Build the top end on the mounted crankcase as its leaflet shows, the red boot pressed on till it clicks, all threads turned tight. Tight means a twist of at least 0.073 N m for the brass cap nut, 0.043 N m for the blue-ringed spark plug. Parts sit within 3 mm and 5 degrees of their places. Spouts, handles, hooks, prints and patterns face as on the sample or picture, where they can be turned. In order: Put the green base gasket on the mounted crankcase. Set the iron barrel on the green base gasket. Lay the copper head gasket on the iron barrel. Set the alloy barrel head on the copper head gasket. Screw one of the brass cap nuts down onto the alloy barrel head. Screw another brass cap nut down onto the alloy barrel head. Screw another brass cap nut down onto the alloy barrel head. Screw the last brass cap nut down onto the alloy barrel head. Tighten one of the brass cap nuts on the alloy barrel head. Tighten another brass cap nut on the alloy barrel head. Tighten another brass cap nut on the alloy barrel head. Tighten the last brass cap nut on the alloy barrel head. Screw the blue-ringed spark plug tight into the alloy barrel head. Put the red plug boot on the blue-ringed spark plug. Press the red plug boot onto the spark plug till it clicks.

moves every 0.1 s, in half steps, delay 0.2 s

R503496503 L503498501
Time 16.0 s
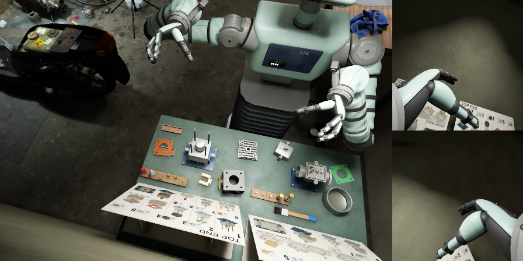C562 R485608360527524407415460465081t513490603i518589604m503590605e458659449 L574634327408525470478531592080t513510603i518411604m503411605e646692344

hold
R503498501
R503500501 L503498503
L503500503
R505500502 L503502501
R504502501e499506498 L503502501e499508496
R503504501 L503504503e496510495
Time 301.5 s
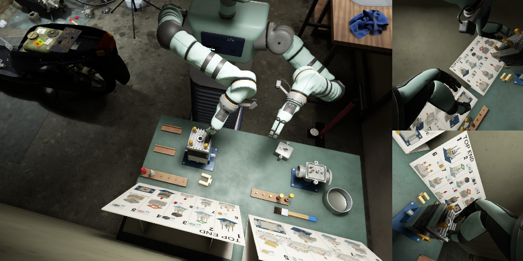C562 R511684350463591517458500409011t513521604i513553605m505537562e478631409 L567681345478590463546543578037t512486605i517436605m504436606e640698402

R502498506505466513500
R500498506503468514500
R499500504501468515500
R501498504499466515500
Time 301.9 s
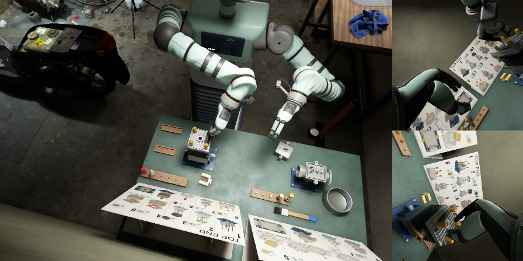C562 R512684350449586509482500402012t513522604i513557605m505537562e475632408 L567681345478590463546543578037t512486605i517436605m504436606e640698402

R502498506499466515500e480516492
R500500506499466515500
R498500507499468515500
R498498507497468516500
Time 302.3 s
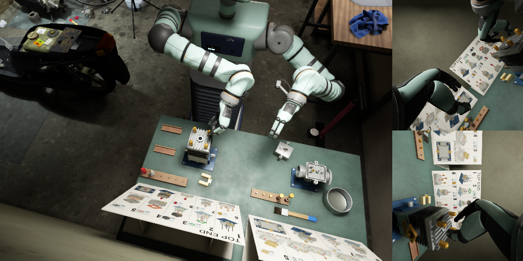C562 R512684350440580497505500400012t513522604i513557605m505537562e470634407 L567681345478590463546543578037t512486605i517436605m504436606e640698402

R500498506495466515500
R500500506495466515500
R498500507495468515500
R496500508494468513500
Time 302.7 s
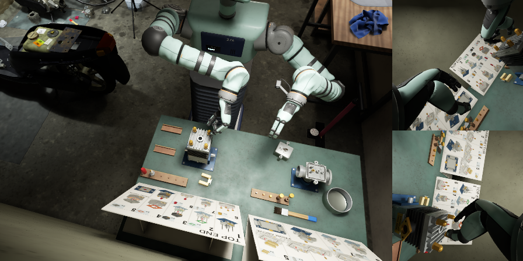C562 R512684350434571476533500406012t513522604i513557605m505537562e464636407 L567681345478590463546543578037t512486605i517436605m504436606e640698402

R496500508492466513500
R496500508492466513500
R494502508491468512500
R494500508493474509500
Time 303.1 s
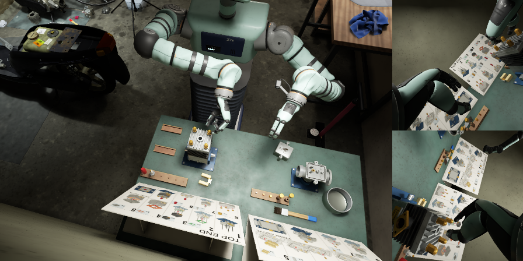C562 R512685351435562456556500417012t513522604i513557605m505537562e457638407 L567681345478590463546543578037t512486605i517436605m504436606e640698402

R496500506494482506500
R499498504497490503500
hold
R499498503
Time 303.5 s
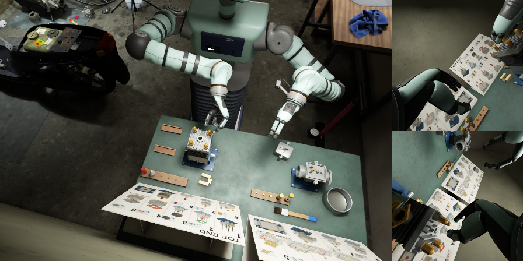C562 R511685351441554440571500430012t513522604i513557605m505537562e450641408 L566681345478590463546543578037t512486605i517436605m504436606e640698402

hold
hold
hold
Rt500498500i500502500
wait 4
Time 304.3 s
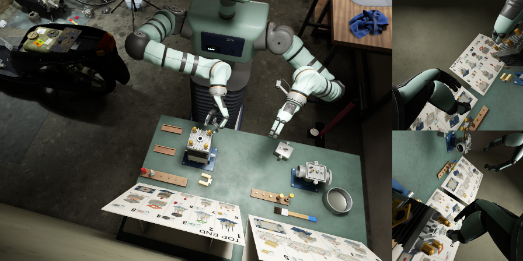C562 R511685351442554439572501431015t513521604i513558605m505537562e450641408 L567681345478590463546543578037t512486605i517436605m504436606e640698402

R497508503497500499500t500503500i500496500
R497520503t501512497i502488497m500499498
R499524503t500504499i500496499m500499500
R499522503t500498501i500502501
R499512503m500500501
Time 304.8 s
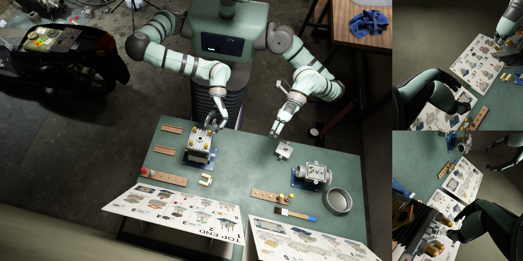C562 R511688351442554439572500431009t513524604i513554605m505537562e450643407 L567681345478590463546543578037t512486605i517436605m504436606e640698402

R499502504
hold
hold
hold
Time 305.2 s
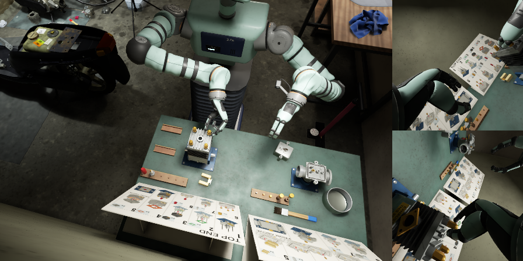C562 R511691351442554439572500431011t513523605i513556606m505536562e450645407 L567681345478590463546543578037t512486605i517436605m504436606e640698402

R498498501499500498500t500504500i500495500
Rt500507500i500493500
Ri500493500
Rt500506500i501492500
hold
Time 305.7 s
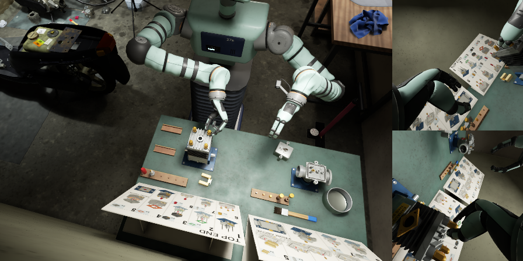C562 R511691351442554439572499431007t513525605i513553606m505536562e450645406 L567681345478590463546543578037t512486605i517436605m504436606e640698402

Rt501515494i503483492m500500499
Rt504529485i506469482m500500497
Rt506539475i509462471
Ri509463473m500500497
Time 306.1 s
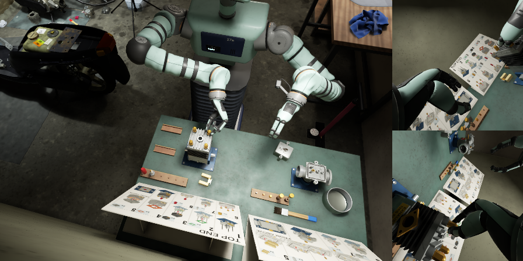C562 R512691351442554439572499431001t513529605i514548607m505536562e450645406 L567681345478590463546543578037t512486605i517436605m504436606e640698402

Ri509462473m500500497
hold
Rm500500497
hold
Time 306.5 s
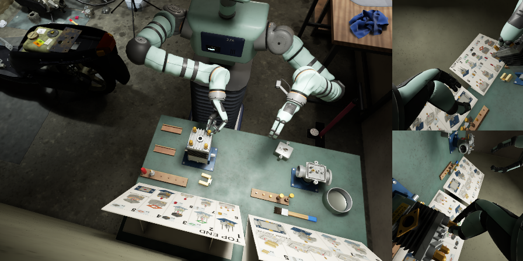C562 R511692351442554439572499431000t513530604i513547606m505536559e450645407 L567681345478590463546543578037t512486605i517436605m504436606e640698402

hold
Ri509462472m500500498e496522495
Re491538493
R499496503500504500500e495540491
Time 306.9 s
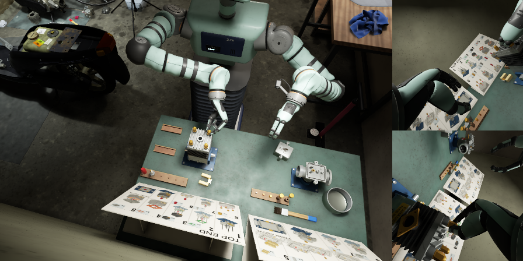C562 R511691351442554439572499431000t513530604i513548606m505537556e450645407 L567681345478590463546543578037t512486605i517436605m504436606e640698402

R501496502500516500500m500501498e519520489
R503496501500528500500
R502496499500534500500
R502496499500536500500
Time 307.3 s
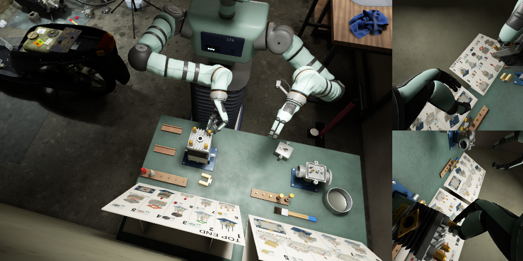C562 R511691351438554444567499425000t513530604i514548606m505537554e450652405 L566681345478590463546543578037t512486605i517436605m504436606e640698402

R500496500500536500500
R500496500500534500500
R500496500501534502500e559482499
R500496500501536502500
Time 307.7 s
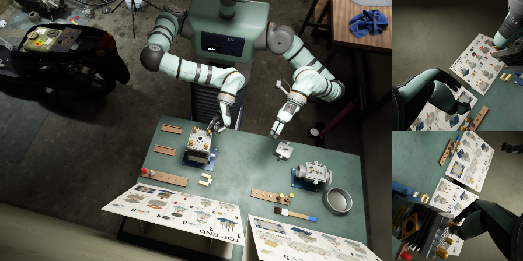C562 R512692350425555462545499411000t512529604i514547605m505538553e461650403 L567681345478590463546543578037t512486605i517436605m504436606e640697402

R500496500500536500500
R500496500500536500500
R498496501500536500500t508539476i508464474
R498496501500534500500
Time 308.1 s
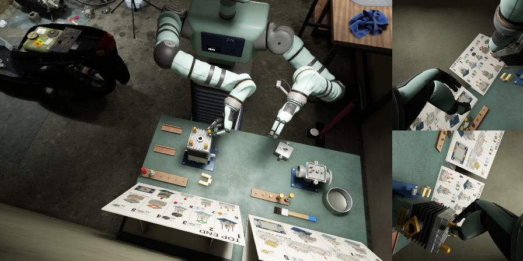C562 R512692350418554483520500402001t511529604i514546605m505538553e473646403 L567681345478590463546543578037t512486605i517436605m504436606e640697402

R498496501500534500500
R498494501500532500500
R499496503500520500500
hold
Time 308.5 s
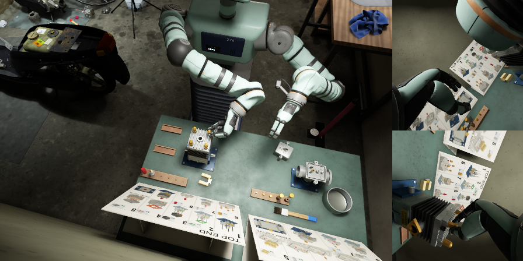C562 R512692350416554504494499400001t511528604i514546605m505538553e485645404 L567681345478590463546543578037t512486605i517436605m504436606e640697402

Rt510540475i508465475
hold
Rt507531485i505473484
Rt502510497i501491497
Rt500499500i500501500
Rt500499500i500501500
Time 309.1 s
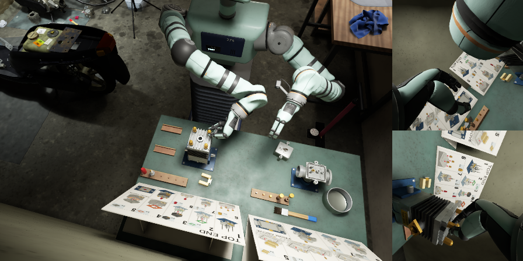C562 R512692350416554509489499401002t511528604i514546605m505538553e488645405 L566681345478590463546543578037t512486605i517436605m504436606e640697402

Rt500499500i500501500
R498496505t500498499i500501499
Rt501495499i500505499m500500502
Ri499508499m500498503
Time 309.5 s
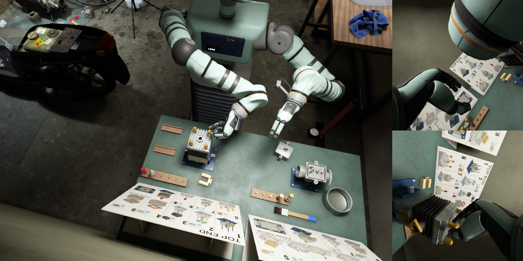C562 R512691350416554509489499401006t510526605i514550606m505538553e489645405 L567681345478590463546543578037t512486605i517436605m504436606e640697402

Rt502497500i499509499m500499506
Ri499504500m500500503
Rm500500505
Ri500499501m500500504
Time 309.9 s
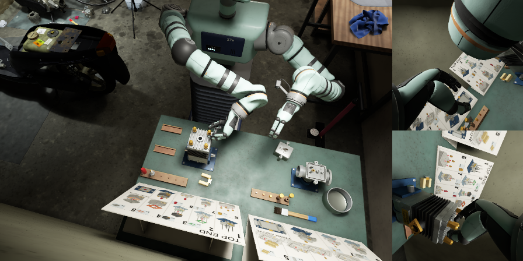C562 R512691350416554509489499401013t512521604i513558604m505536557e489645405 L566681345478590463546543578037t512486605i517436605m504436606e640697402

Rt501501500m500500502
Ri500499500m500500502
hold
R497496503500496500500
R498496505500482500500
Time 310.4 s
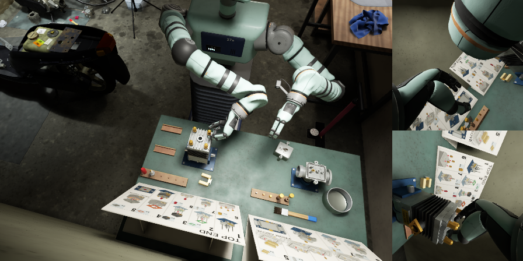C562 R512691350416554509489499401013t513522604i513557605m505536561e489646405 L567681345478590463546543578037t512486605i517436605m504436606e640698402

R499496509500468500500
R497496510500462500500
R496498508500462500500
R496498508500464500500
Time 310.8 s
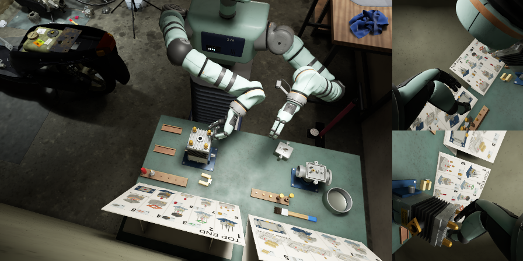C562 R512691350416554498502499400012t513522604i513557605m505536562e483645404 L567681345478590463546543578037t512486605i517436605m504436606e640698402

R496496508500464500500
R498496507500462500500e441524495
R496498508500462500500
R494498508500462500500
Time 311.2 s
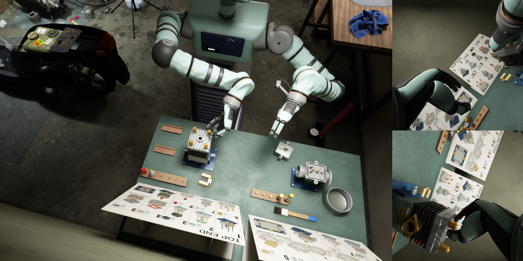C562 R511691350420554474530499405012t513522604i513557605m505536562e470646403 L567681345478590463546543578037t512486605i517436605m504436606e640698402

R494496508500462500500
R496496508500462500500
R496498506500462500500
R494498506500462500500
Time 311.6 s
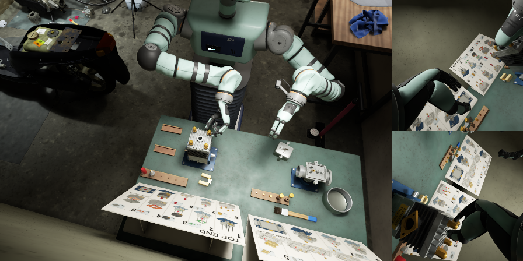C562 R511691351431554452557500418012t513522604i513557605m505536562e457650403 L566681345478590463546543578037t512486605i517436605m504436606e640698402

R494498506500462500500
R494496506500462500500
R493496505500462500500
R493498505500462500500
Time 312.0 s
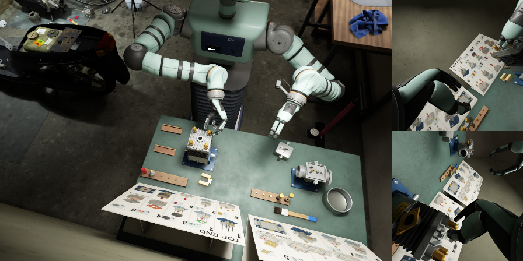C562 R511691351448554434578500438012t513522604i513557605m505536562e444653407 L567681345478590463546543578037t512486605i517436605m504436606e640698402

R493498505502462499500
R495496504502462499500
R496496506499466498500
R495498504499480498500
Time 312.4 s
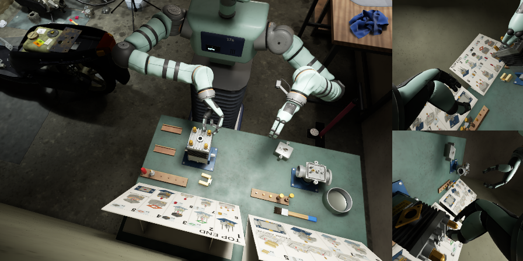C562 R511691351469554422593500463012t513522604i513557605m505536562e433655412 L567681345478590463546543578037t512486605i517436605m504436606e640698402

hold
R501498502
hold
hold
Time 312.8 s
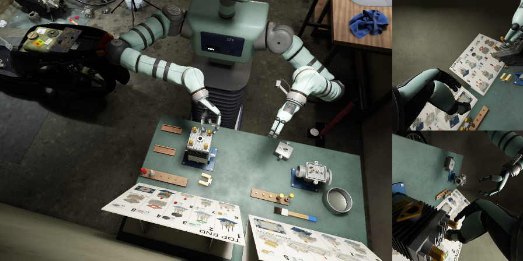C562 R510691351482554418598500479012t513522604i513557605m505536562e427655416 L566681345478590463546543578037t512486605i517436605m504436606e640698402

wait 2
R499498503t500502500i500498500
Rt500504500i500496500e502494499
hold
Rt500503500i500496500
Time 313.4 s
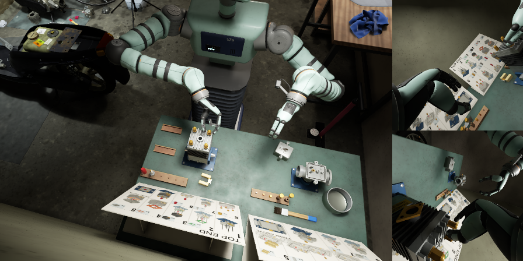C562 R511691351482554418598500478012t513522604i513557605m505536562e427655415 L566681345478590463546543578037t512486605i517436605m504436606e640698402

Rt500503500i500496500
Ri500496500
Rt499503500i500496500
Rt500503500i500501500
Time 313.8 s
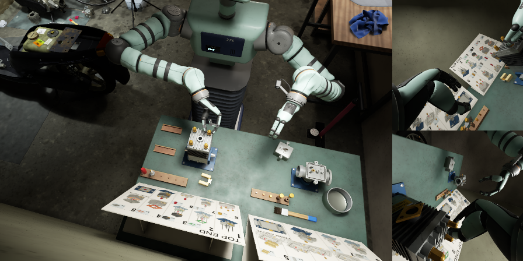C562 R511691351482554418598500478005t513526604i513552605m505536562e428654415 L567681345478590463546543578037t512486605i517436605m504436606e640698402

Rt500503500i500501500
Rt501507498i502491497
Rt502521490i504476489m500500498
Rt505533481i508465479m500500497
Rt505535478i507464475
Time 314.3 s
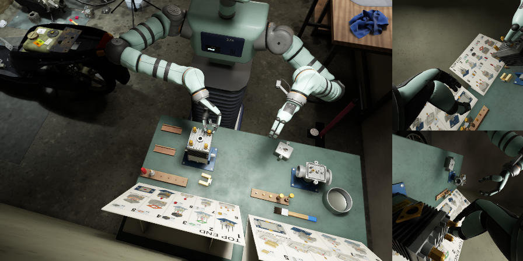C562 R511691351482554418598500478002t513529604i513551605m505536562e428654415 L566681345478590463546543578037t512486605i517436605m504436606e640698402

Rm500500497
Rt505535478i508465476m500500497
hold
Rm500500497
R499496503501502502500
R501496502501514502500
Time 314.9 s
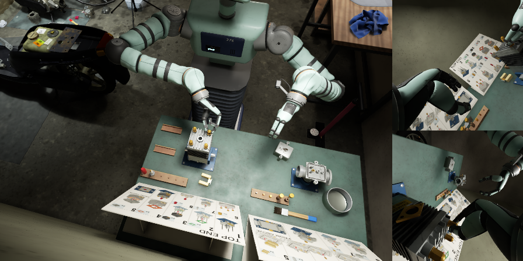C562 R511691351482554418598500478000t513531603i514548605m506536557e428654415 L566681345478590463546543578037t512486605i517436605m504436606e640698402

R503498501500526500500m500500498
R503496501500532500500
R503496501500534500500
R503496501498532501500t507535478m500501499
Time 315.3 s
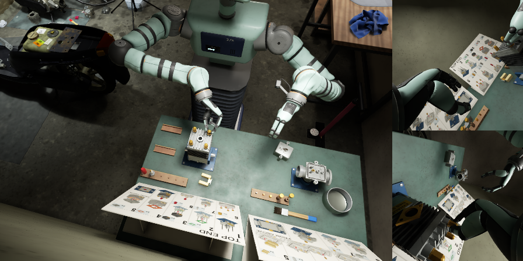C562 R511691351471554421594500466000t512531603i513548605m506537554e431654413 L567681345478590463546543578037t512486605i517436605m504436606e640698402

R503496501498532501500
R503496501500534500500
R501496502500534500500
R501496502498534501500i507468478
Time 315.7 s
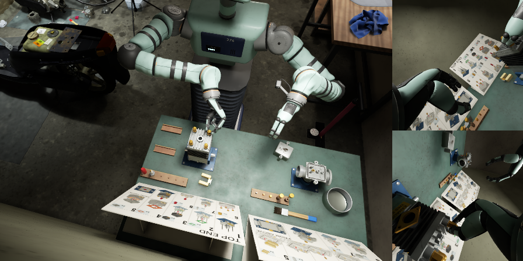C562 R511691351455554429585500447000t511529604i514547604m506537553e440654408 L567681345478590463546543578037t512486605i517436605m504436606e640698402

R501494502499532503500
R496496499501520502500t508539476i507469480
R493498498500508500500t506535478i507469479
hold
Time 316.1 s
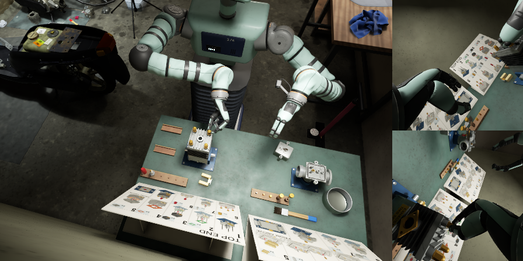C562 R512691352438554443568500427000t514531603i514545604m506537553e450652404 L567681345478590463546543578037t512486605i517436605m504436606e640697402

hold
R496498501
hold
R496498501
hold
R499496503
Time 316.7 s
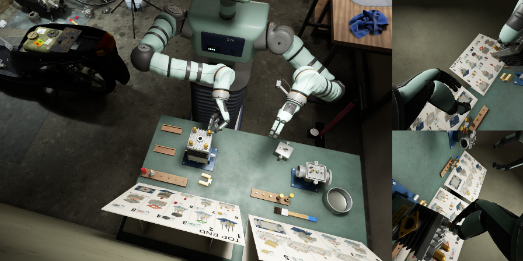C562 R512691352437554444567500425000t514532603i514546604m506537553e452652404 L567681345478590463546543578037t512486605i517436605m504436606e640698402

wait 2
Rt504532479i507468477
Rt502529481i508467476
hold
Rt501527483i507469478
